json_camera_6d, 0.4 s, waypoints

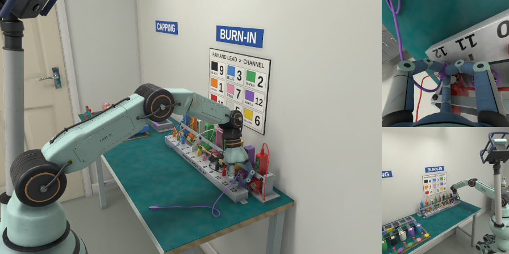R 186 222 1171, 15 99 7, 51 -14 85, 10, tips 0 -15 132, 7 4 127, -12 9 133. Base. Camera 683, -1 -93 -37
{"arm": {"position": [0.186, 0.222, 1.171], "rotation": [-0.850, 0.087, 0.519, 0.506, -0.136, 0.852], "gripper": 0.010, "thumb": [0.000, -0.015, 0.132], "index": [0.007, 0.004, 0.127], "middle": [-0.012, 0.009, 0.133]}, "base": [0.000, 0.000, 0.000]}

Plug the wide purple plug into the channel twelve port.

{"arm": {"position": [0.186, 0.228, 1.174], "rotation": [-0.839, 0.073, 0.539, 0.528, -0.127, 0.840], "gripper": 0.000, "thumb": [0.000, -0.005, 0.126], "index": [0.003, 0.001, 0.124], "middle": [0.002, -0.001, 0.122]}, "base": [0.000, 0.000, 0.000]}
